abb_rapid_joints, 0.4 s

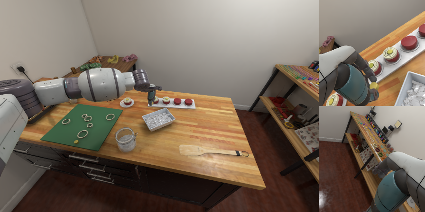R joints 125 102 -82 129 69 -102 65, 422 -584 1308, 0 0 -100, 69 -72 0, 119, tips 21 -14 152, 30 130 154, 6 130 155. L joints 91 48 -88 101 47 -66 65, 770 200 1000, -1 0 -100, -100 -4 1, 11, tips 21 -40 153, 30 -76 155, 6 -67 154. Torso joints 539. Base. Head 12 41. Camera 149 17 1525, 74 15 -66, 20 -98 0
T_ROB_R: MoveAbsJ [124.8,101.8,-81.8,129.2,69.0,-102.5,64.7], vmax, fine, tool0;
T_ROB_R: g_MoveTo 119.0;
T_ROB_R: Set_thumb [21.3,-13.6,151.9];
T_ROB_R: Set_index [29.9,129.6,153.6];
T_ROB_R: Set_middle [5.8,130.3,154.5];
T_ROB_L: MoveAbsJ [90.6,48.4,-88.2,101.3,47.2,-65.5,64.6], vmax, fine, tool0;
T_ROB_L: g_MoveTo 11.5;
T_ROB_L: Set_thumb [21.2,-39.8,153.1];
T_ROB_L: Set_index [30.0,-76.4,154.6];
T_ROB_L: Set_middle [6.0,-67.0,153.9];
Set_torso [539.2];
Set_base [0.0,0.0,0.0];
Set_head [11.6,41.2];

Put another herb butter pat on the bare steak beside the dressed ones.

T_ROB_R: MoveAbsJ [124.9,101.8,-81.7,129.1,69.1,-102.4,64.6], vmax, fine, tool0;
T_ROB_R: Set_thumb [21.2,-13.5,151.9];
T_ROB_L: MoveAbsJ [91.8,36.3,-88.0,88.9,48.8,-64.0,60.8], vmax, fine, tool0;
T_ROB_L: g_MoveTo 0.0;
T_ROB_L: Set_thumb [22.0,-43.2,152.1];
T_ROB_L: Set_index [29.8,-73.1,153.7];
T_ROB_L: Set_middle [6.0,-67.0,153.7];
Set_base [0.0,0.2,0.0];
